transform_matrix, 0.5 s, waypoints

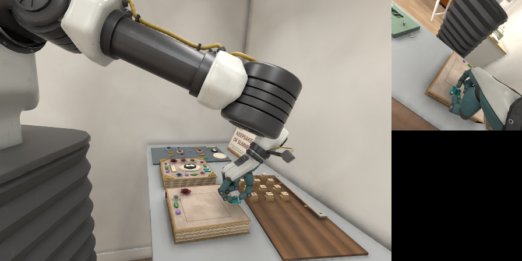R 242 -504 65, 1 1 -100, -35 94 1, 12, tips 18 28 107, 18 64 108, 6 45 63, -10 43 56, -22 42 51. Base. Camera -314 -436 398, 97 10 -23, 12 -99 5
matrix: -0.936 -0.352 0.006 0.242 -0.352 0.936 0.008 -0.504 -0.009 0.005 -1.000 0.065; gripper: 0.012; thumb: 0.018 0.028 0.107; index: 0.018 0.064 0.108; middle: 0.006 0.045 0.063; ring: -0.010 0.043 0.056; little: -0.022 0.042 0.051
base: 0.000 0.000 0.000

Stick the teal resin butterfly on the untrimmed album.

matrix: -0.936 -0.351 0.005 0.243 -0.351 0.936 0.008 -0.504 -0.008 0.005 -1.000 0.063; gripper: 0.000; thumb: 0.018 0.038 0.102; index: 0.020 0.054 0.103; little: -0.021 0.042 0.051
